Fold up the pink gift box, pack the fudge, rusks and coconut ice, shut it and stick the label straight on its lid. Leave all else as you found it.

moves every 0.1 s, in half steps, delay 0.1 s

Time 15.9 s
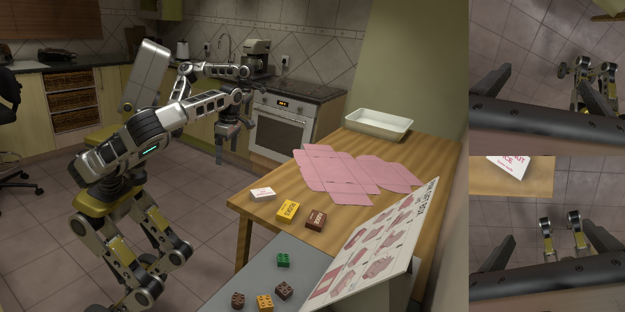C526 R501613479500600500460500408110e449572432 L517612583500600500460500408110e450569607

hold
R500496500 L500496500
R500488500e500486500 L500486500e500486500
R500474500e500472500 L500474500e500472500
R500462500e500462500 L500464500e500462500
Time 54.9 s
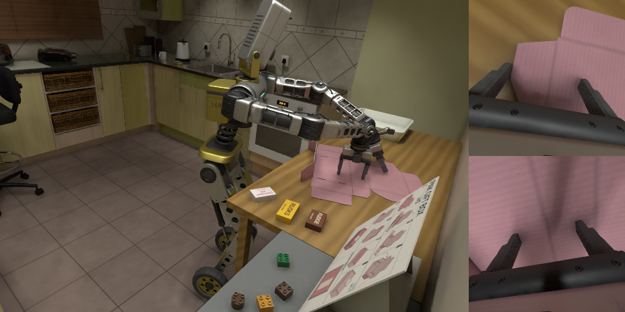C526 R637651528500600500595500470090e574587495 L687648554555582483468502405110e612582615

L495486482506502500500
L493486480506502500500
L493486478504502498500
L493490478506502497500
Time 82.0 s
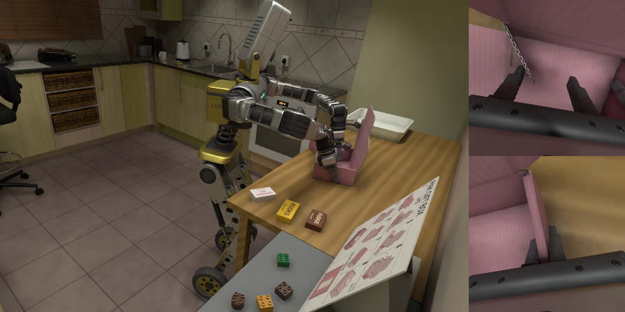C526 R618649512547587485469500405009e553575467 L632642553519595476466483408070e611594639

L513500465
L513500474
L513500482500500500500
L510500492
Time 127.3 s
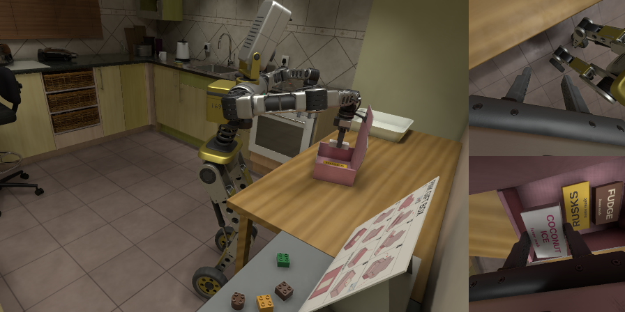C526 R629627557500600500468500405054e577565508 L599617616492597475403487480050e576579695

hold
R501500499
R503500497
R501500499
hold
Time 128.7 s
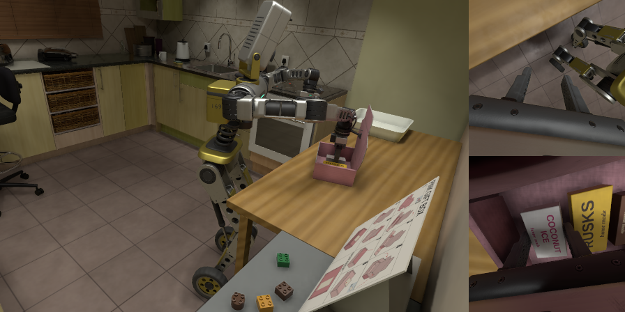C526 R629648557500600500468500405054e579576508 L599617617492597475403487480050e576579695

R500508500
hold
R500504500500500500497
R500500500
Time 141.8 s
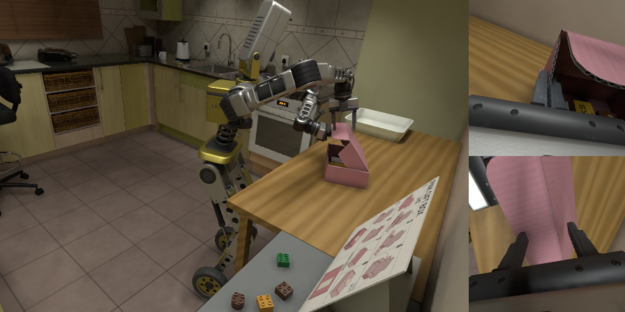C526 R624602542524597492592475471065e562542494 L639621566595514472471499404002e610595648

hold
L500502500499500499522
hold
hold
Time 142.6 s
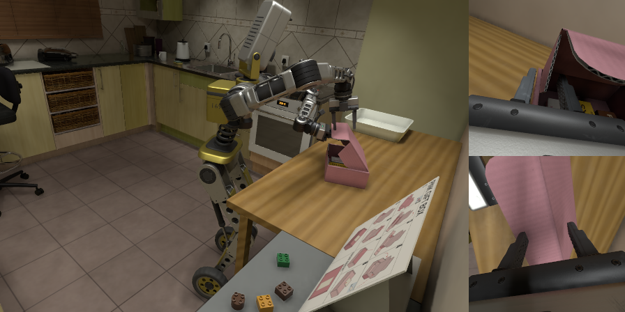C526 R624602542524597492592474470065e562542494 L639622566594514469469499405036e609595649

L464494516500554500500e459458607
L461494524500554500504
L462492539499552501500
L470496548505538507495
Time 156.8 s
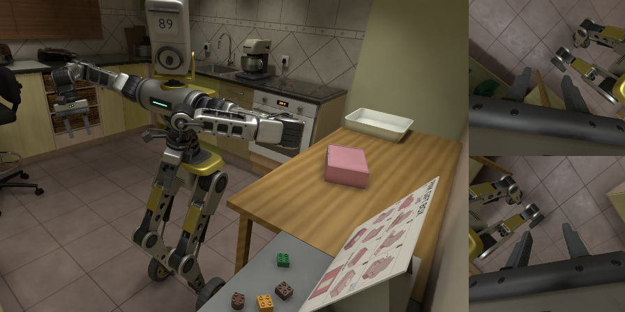C526 R361617513521597485410513457050e333571591 L460617440480597511508490599050e542573443

L519500396459472479496
L519498396456470476500
L519498396456470476495
L521498394456468476500e464476478
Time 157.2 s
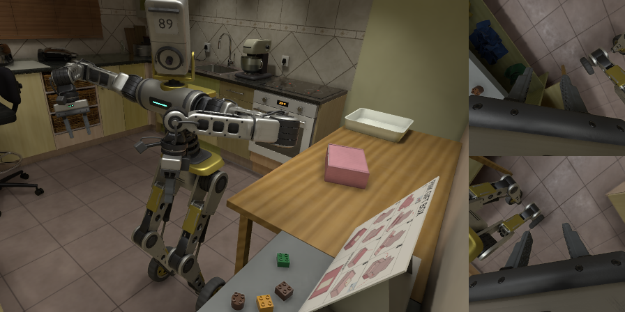C526 R361617513521597485410513457050e333571591 L464617417495598482489517598046e538570439

L519498396456468476496e455474475
L519498396455470475500e449482473
L519500396455470475496e445486471
L521500394455468478500e439490472
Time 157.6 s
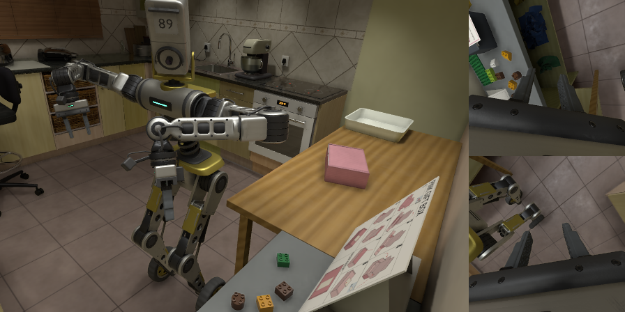C526 R361617513521597485410513457050e333571591 L469617394519587454474550583038e529566434

L519498396455468478497e434492472
L519498396456470476500e425498472
L519498396455470475500
L519504396455470475500
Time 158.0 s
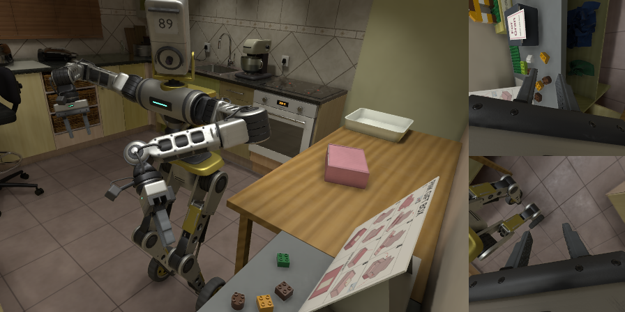C526 R361617513521597485410513457050e333571591 L473616372546563437469577555031e514564428

L518510394458472478500
L517522399471482487500e424554482
L516532409485492492500
L512524443
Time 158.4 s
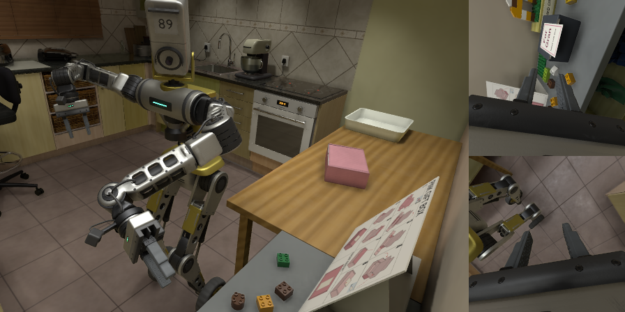C526 R361617512521597485410513457050e333571591 L477619349566537435473593525031e496572423

hold
L499500499499502501500
hold
hold
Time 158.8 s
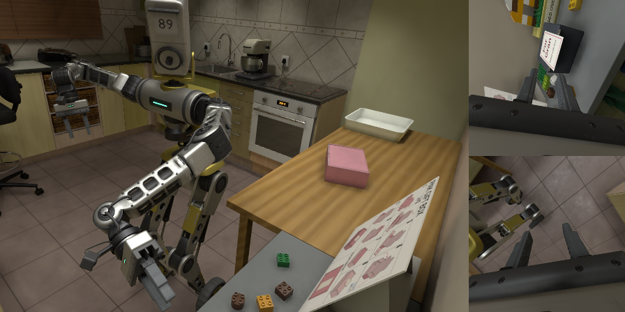C526 R361617513521597485410513457050e333571591 L479622342568534435474594522031e492576423

L512522478487516491500e520526499
Re500498500 L526544456477530484500e535552500
L539552446481524488500e526558502
L541538443490512493500
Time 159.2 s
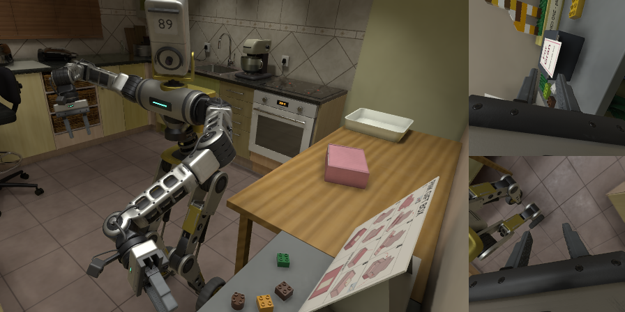C526 R361617513521597485410513457050e333571591 L481627338562524425482597516031e495582423

L532522453
L523510466499502499484
L513504482
hold
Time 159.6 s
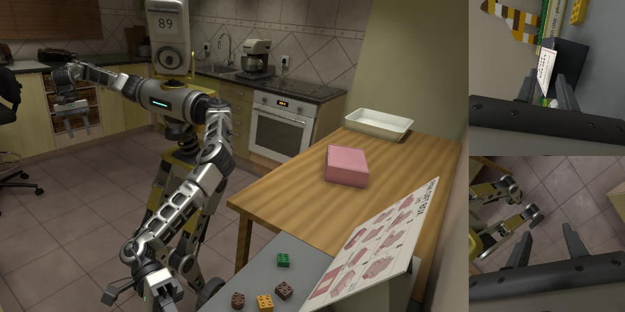C526 R361617512521597485410513457050e333571591 L488632327558518421486598512023e494589423

hold
L500500500500500500485
hold
L500502500
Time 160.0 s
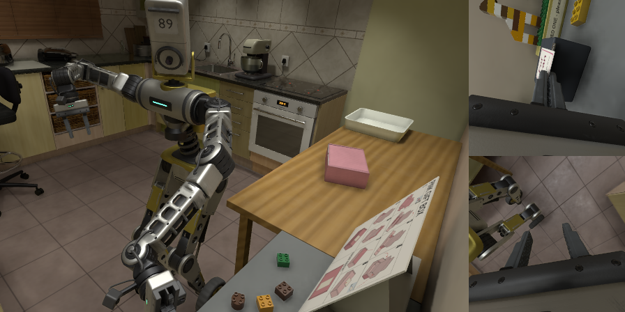C526 R361617513521597485410513457050e333571591 L489632327558518421486598512000e494589423

hold
hold
hold
L499496501
L499486501
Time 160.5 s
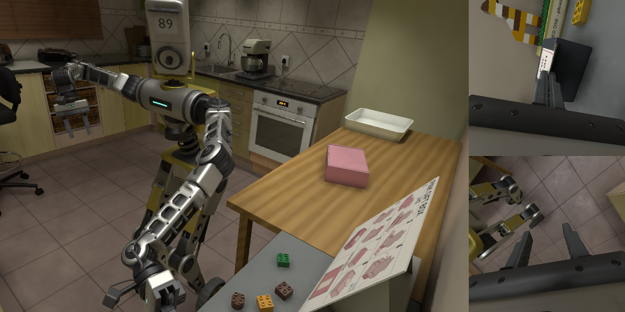C526 R361617513521597485410513457050e333571591 L489632327558518421486598512000e494589423

L496472504
L490460508
L486448512
L487440515
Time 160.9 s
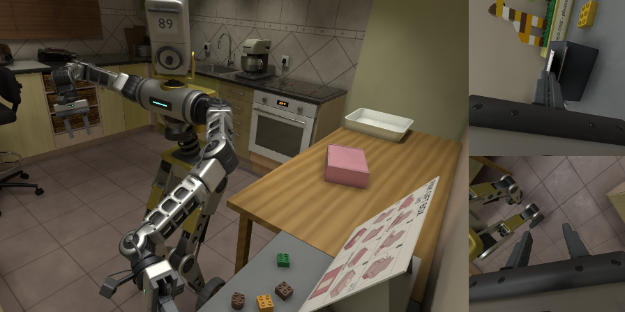C526 R361617513521597485410513457050e333571591 L487623328558518421486598512000e498584423

Re500500500 L495420523e534448504
L504406534e547440508
L518422560
L527450587
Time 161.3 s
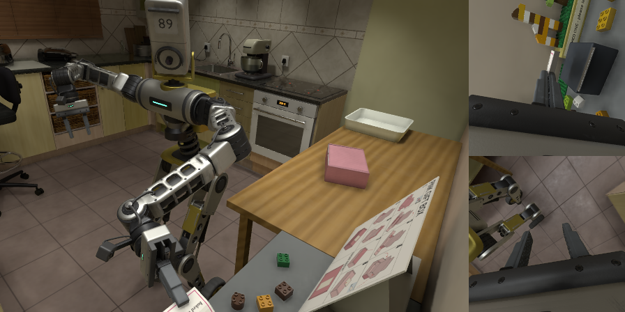C526 R361617513521597485410513457050e333571591 L487607334558518421486598512000e504575424

L531474599
L532488605501502501500
L532498608512514508500
L533502609521526516500
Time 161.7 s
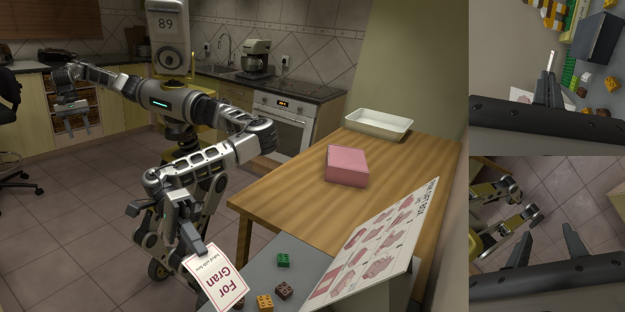C526 R361617512521597485411513457050e333571591 L493602356555520419485598515000e523572430

L533502609523530519500
L532502608523532519500
L532502608523532519500
L530500601521528516500e572578614
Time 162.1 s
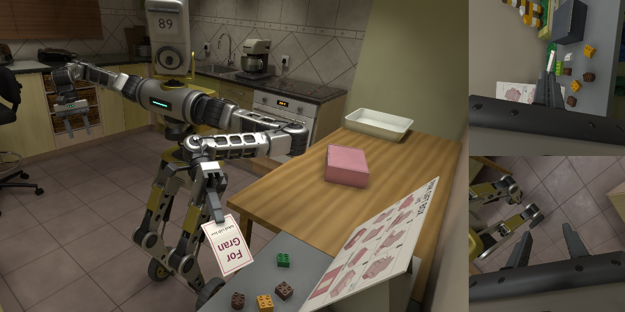C526 R361617512521597485411513457050e333571591 L501602380532541414478591535000e548580449

L518500563512516508500e536556571
hold
L500504500
hold
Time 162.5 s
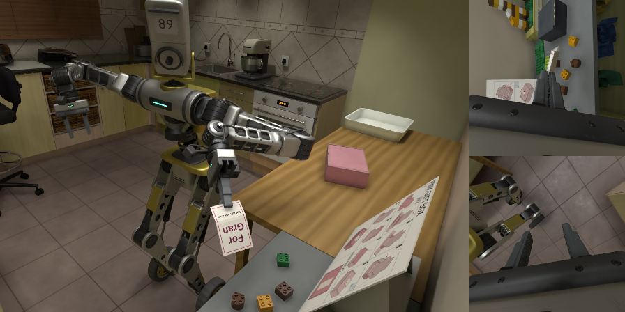C526 R361617512521597485410513457050e333571591 L504602391521548415478587544000e558591464

B499500501
B496500506
B490500516
B483500527
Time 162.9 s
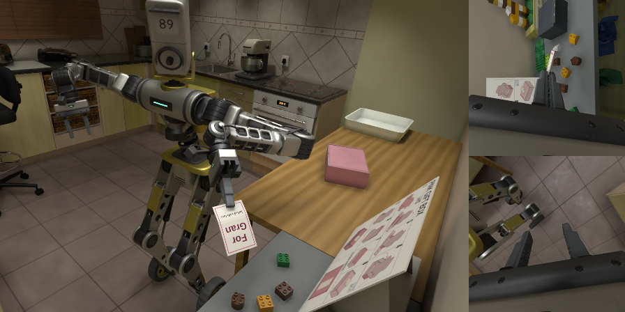C526 R362617512521597485411513456050e333571590 L506602393522549415477587544000e559591465

B476499538
L504500501 B470498548
R501500499 B465498557
B460498564
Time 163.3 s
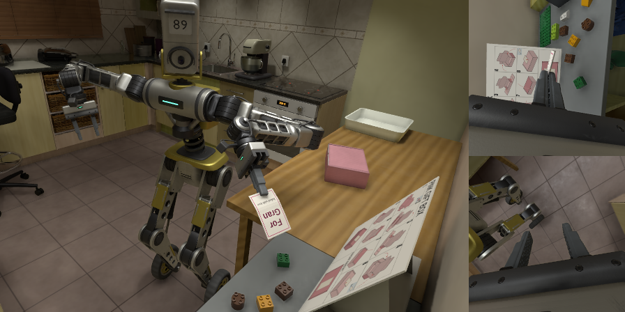C526 R372617510523597488417513445050e333571585 L530602410532549419472587541000e571591486

L501500501 B457498570
B454497574
B452496577
B452496578
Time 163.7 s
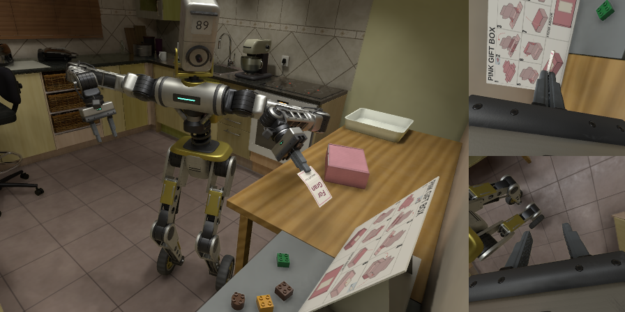C526 R390617510525597493431513429050e336571575 L566602447549549428463587534000e589591528

B453497577
B454497575
B456497571
B460497565
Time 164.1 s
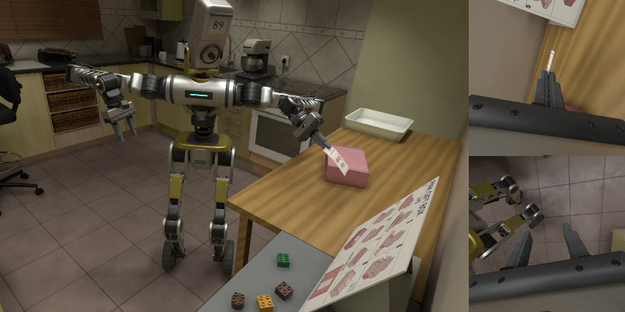C526 R408617514526597499449513415050e341571565 L595602494564549441457587524000e598591579

B465498557
B470499549
B475499540
L499500499 B482499530
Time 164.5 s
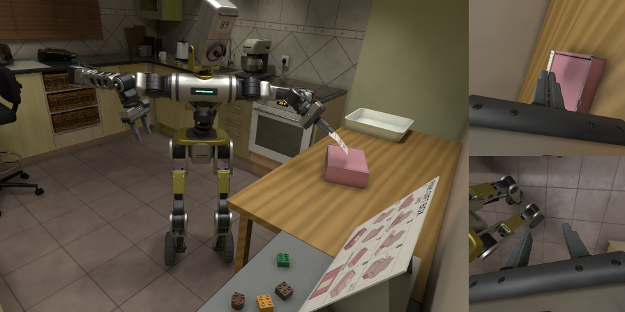C526 R421617520526597504464513407050e346571558 L608602531573548453453587516000e596591618

R497500500 B489500518
L500500494 B496500507
hold
hold
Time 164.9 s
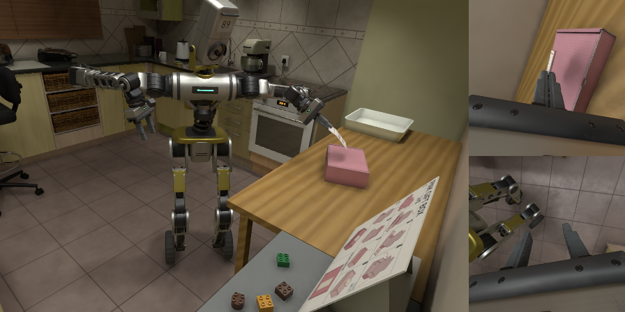C526 R423617522525597505469513406050e348571556 L610602541576548456453587514000e594591631

hold
L500500500
hold
hold
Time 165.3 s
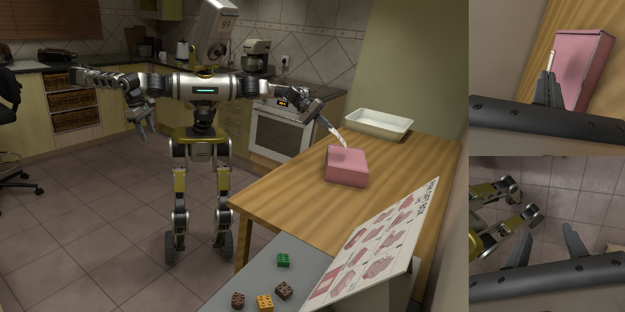C526 R423617522525597505469513406050e348571556 L610602541576548456453587514000e595591630

hold
L539514490
L574528481
L580532481
L566526484499502501500
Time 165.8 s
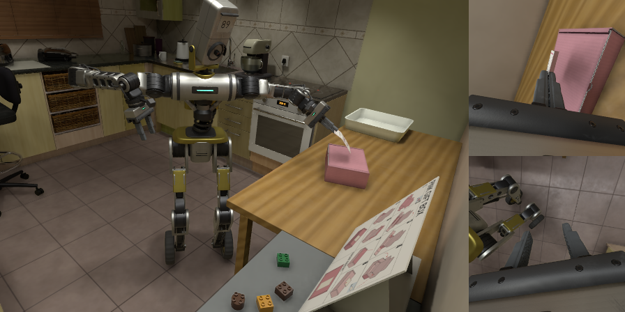C526 R423617522526597505469513406050e347571556 L618605538576549456452587514000e594591631

L548518489
L534512493
L518506495
hold
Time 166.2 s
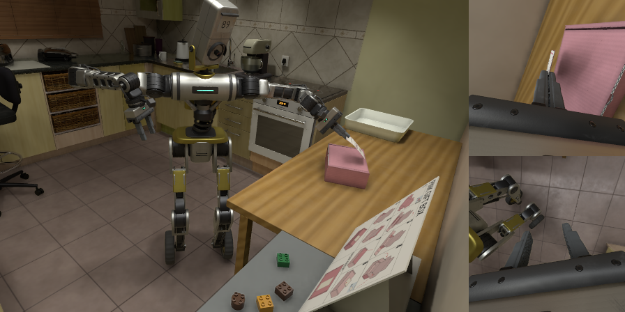C526 R423617522526597505469513406050e347571556 L629609536575549456452586514000e594590632

hold
hold
hold
L499524501e497510503
L494544503
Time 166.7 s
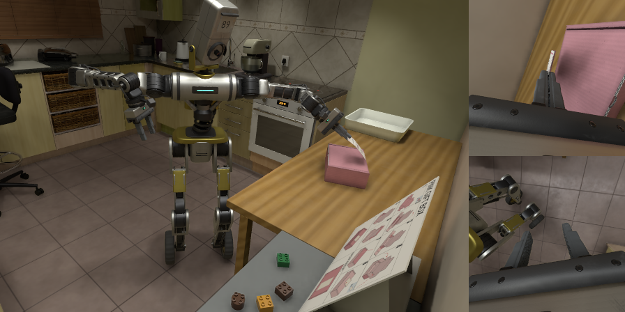C526 R423617522526597505469513406050e347571556 L630610536575549455452587514000e594591632

L489542503498500493500
L486530503497500489500
L482530505495500487500
L480536507497500489500e503484497
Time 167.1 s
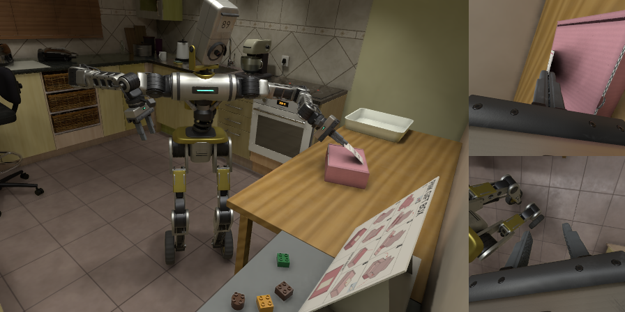C526 R423617522526597505469513406050e347571556 L627619536578544455457589513000e593591633

L482536505497500489500e507478490
L489532503498500490500e508480485
L492526503498500493500e506486487
L494520503498500496500e504492490
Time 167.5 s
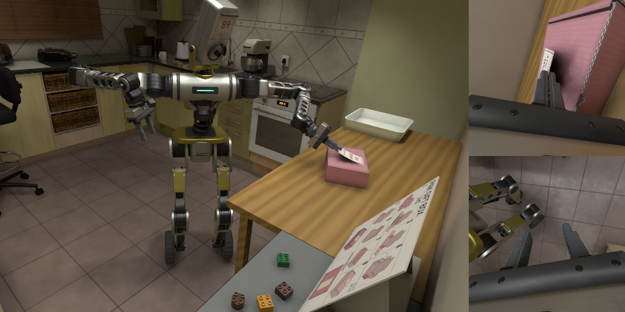C526 R423617522526597505469513406050e347571556 L624625537581537454464593511000e595588631

L496512502e503496494
L500504500500500500513e501496496
hold
hold
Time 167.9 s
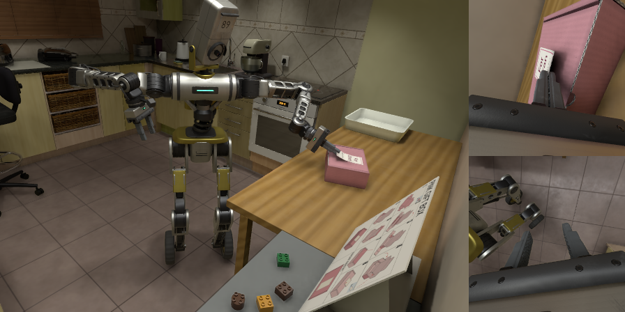C526 R423617522525597505469513406050e348571556 L623628538581535454466593510002e595586630

hold
L500500500502500504500
L503500500508498524500
L504500498513498545500
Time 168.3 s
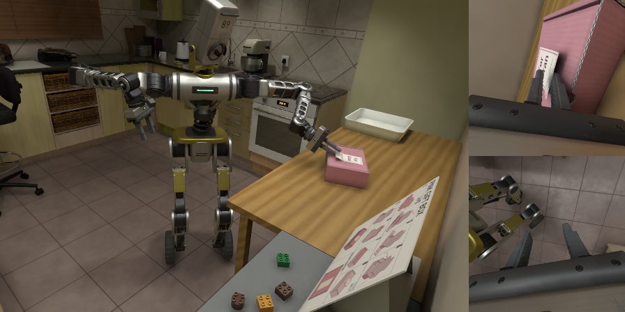C526 R423617522525597505469513406050e347571556 L623628538581536454464593511013e595586630

L504498498517500556500
L503498500518500560506
L504502498518500563500
L504504498518500563510
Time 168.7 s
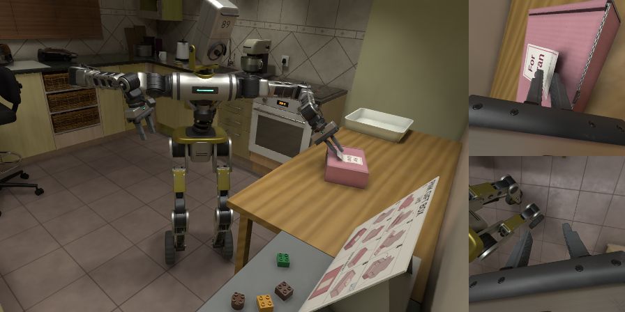C526 R423617522526597505469513406050e347571556 L624628537561569461432571520019e595586631

L506506497518500563500
L506508497518500563511
L503510497517500562500
L503510497517500559510
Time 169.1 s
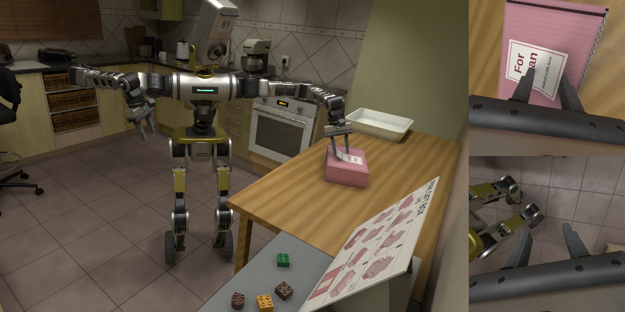C526 R423617522526597505469513406050e347571556 L626629537521594473408529527040e598583622

L500512500515500549500
L497512503510500536500
L497512503505500521500
L499514501505500510500
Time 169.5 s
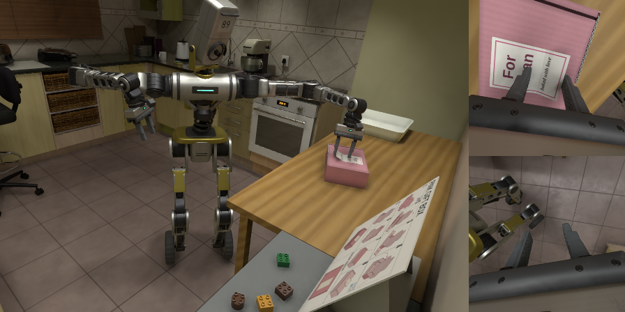C526 R423617522526597505469513406050e347571556 L626631537485597482405491529050e599579610

hold
L497512503
L493512505
L487512505501500501512
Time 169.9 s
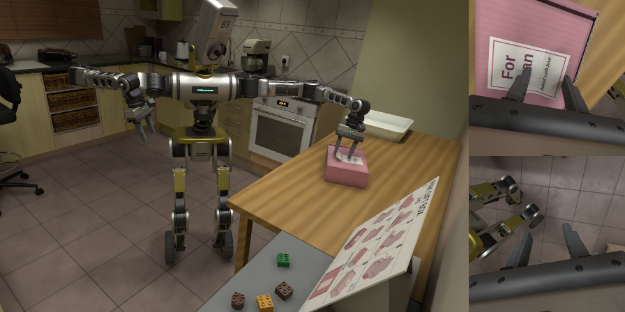C526 R423617522526597505469513406050e348571556 L626632537482597484405487529050e599579608

L482510508
L483510506500498503515
hold
hold
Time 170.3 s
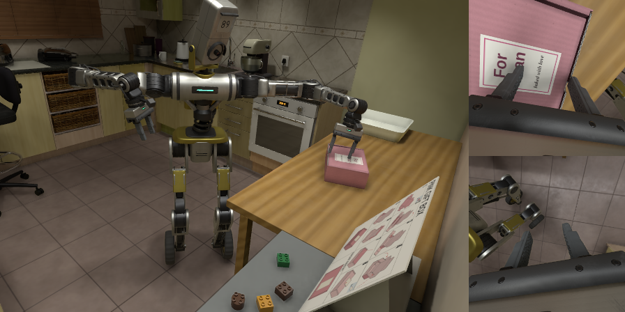C526 R423617522526597505469513406050e347571556 L623631537482597483405488529075e599580611

L497512503503500503500
hold
hold
L514480497500500494497
L532458491498500487495
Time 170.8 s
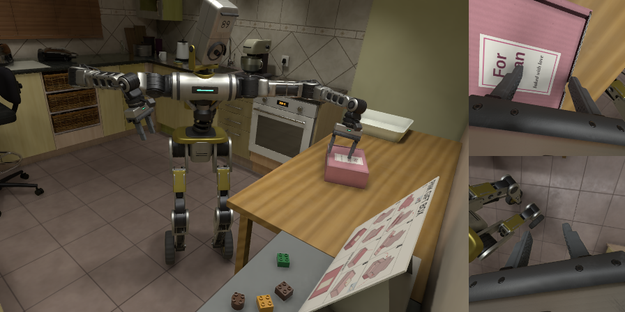C526 R423617522526597505469513406050e347571556 L623631537483597483405488529075e599580611

L539482487495500485500
L536526487495502485500
L525544493497502489500
L510538498498500493500
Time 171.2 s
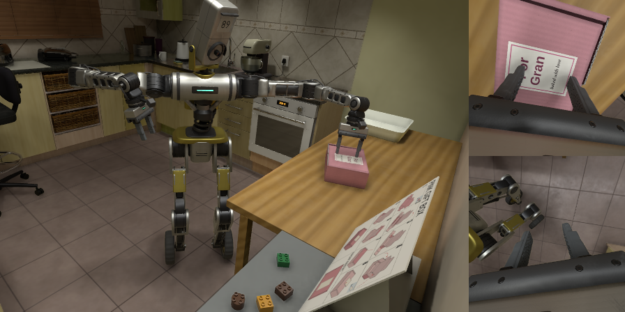C526 R423617522526597505469513406050e347571556 L631631535494598480404500530070e599579609

L500520500
L499514501
hold
hold
L490476505
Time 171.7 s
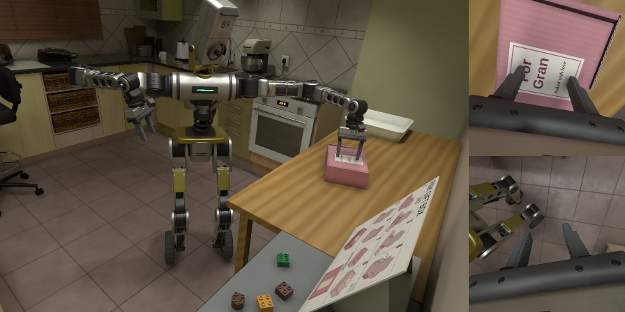C526 R423617522526597505469513406050e347571556 L632632535497598479405503530070e599579610

L478438507500500500503
L458420510497500494500
L440428518497500492503
L429438522497500489500
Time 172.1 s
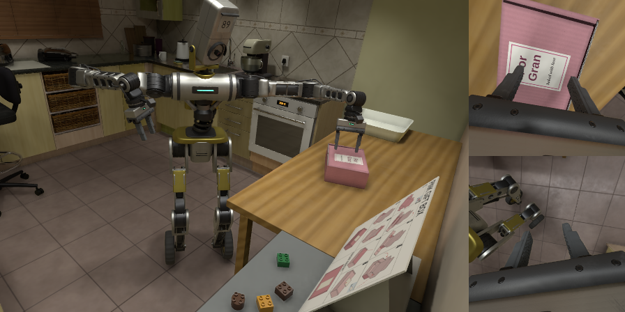C526 R423617522525597505469513406050e347571556 L627622536498598479405505530073e599580613

L425444523497500489504
L425444523497500489500
L429448522497500489500
L455468513498500493500
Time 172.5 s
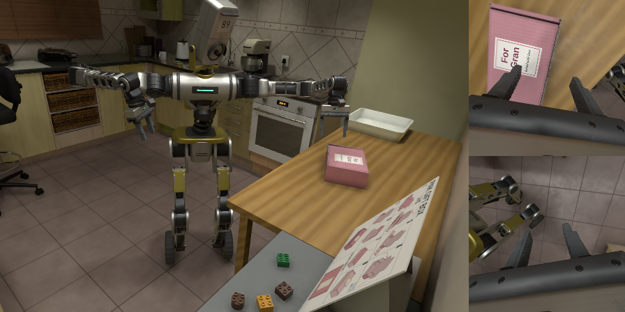C526 R423617522525597505469513406050e348571556 L611609541507597476405514529080e598582621

hold
hold
L500502500
hold
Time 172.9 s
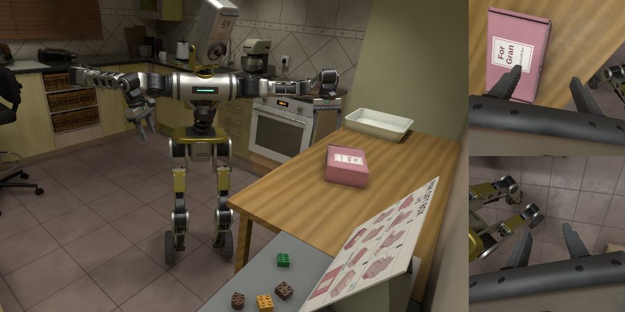C526 R423617522525597505469513406050e348571556 L605605543510596475406517529080e598582622

hold
hold
hold
hold
